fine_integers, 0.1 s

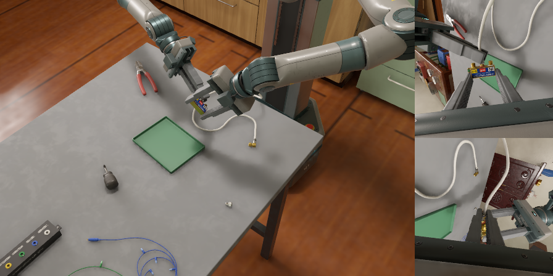R 624 175 135, 21 90 -38, -14 41 90, 10. L 669 197 139, 24 -66 -72, -24 67 -70, 54. Camera 1288 821 1020, -48 -45 -76, -69 72 0
62372,17499,13532,-109,24165,15810,1021,66874,19661,13922,-4775,27549,-11189,5388

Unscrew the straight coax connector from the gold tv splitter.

62412,17583,13541,-1186,25078,13050,0,66970,19641,13941,-4986,28907,-8202,4410
